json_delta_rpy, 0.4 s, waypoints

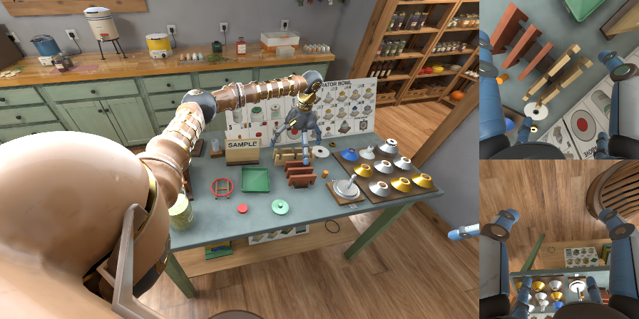R 584 -345 230, 0 0 -100, 0 100 0, 195, tips 0 -110 179, 109 0 179, 0 109 179, -109 0 179. L 820 273 110, 0 0 -100, -66 75 0, 195, tips 0 108 179, 146 0 158, 0 -108 179, -146 0 158. Base. Head 37 44. Camera 103 49 689, 57 44 -70, 61 -79 0

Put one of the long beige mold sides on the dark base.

{"right": {"position": {"x": -0.1, "y": 0.3, "z": 0.2}, "rotation": {"roll": 0.0, "pitch": -0.1, "yaw": 0.0}, "ring": {"ring_x": 0.1, "ring_y": 0.0, "ring_z": 0.0}}, "left": {"position": {"x": 2.4, "y": 3.2, "z": -34.6}, "rotation": {"roll": 0.1, "pitch": -0.4, "yaw": -0.3}, "thumb": {"thumb_x": 0.0, "thumb_y": -0.9, "thumb_z": 0.1}, "index": {"index_x": -0.3, "index_y": 0.0, "index_z": 0.7}, "middle": {"middle_x": 0.0, "middle_y": 0.1, "middle_z": 0.1}, "ring": {"ring_x": -0.1, "ring_y": 0.0, "ring_z": -0.1}}, "base": {"forward": 0.1, "left": 0.0, "turn_left": 0.0}}
